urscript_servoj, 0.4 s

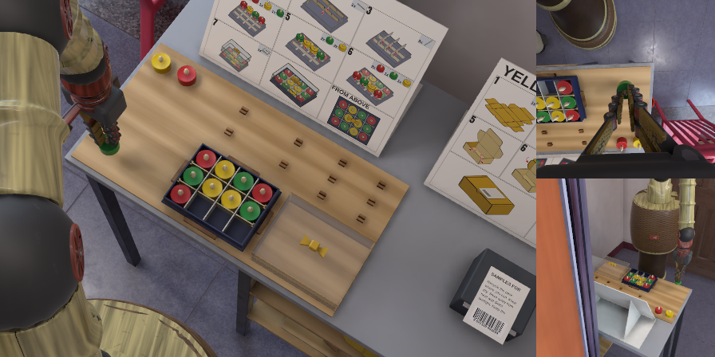R joints -19 25 52 82 0 19 38, 518 166 95, 1 0 -100, 34 94 1, 9. Torso joints 406. Camera 2 -177 1347, 37 3 -93, 20 -98 5
servoj([-0.3245, 0.4410, 0.9065, 1.4369, 0.0034, 0.3397, 0.6714])
rq_move(238)
set_torso([0.406])

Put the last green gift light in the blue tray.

servoj([-0.1563, 0.3392, 0.9584, 1.5678, -0.0023, 0.2670, 0.5102])
rq_move(245)
